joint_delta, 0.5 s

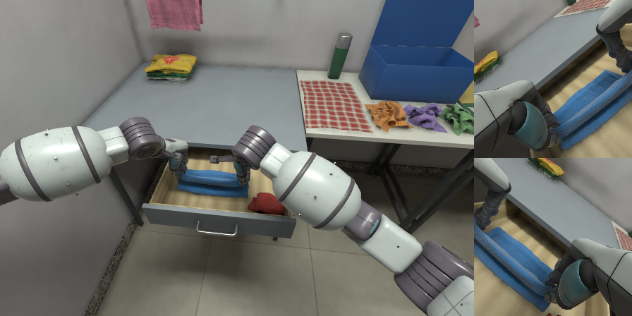R joints 75 21 -59 101 23 -86 52, 737 52 756, -7 -1 -100, 99 14 -7, 0, tips 21 44 154, 31 63 155, 5 62 153. L joints 83 58 -69 106 45 -59 45, 740 271 756, -6 2 -100, -99 14 6, 0, tips 21 -42 155, 29 -63 155, 6 -61 154. Torso joints 401. Base. Head 7 45. Camera 229 10 1355, 71 9 -70, 12 -99 0

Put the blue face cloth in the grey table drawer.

R486499493473457557502500t503527490i498484493m501495497 L474487503471449552512500t503471490i500517493m501505497 B500500500
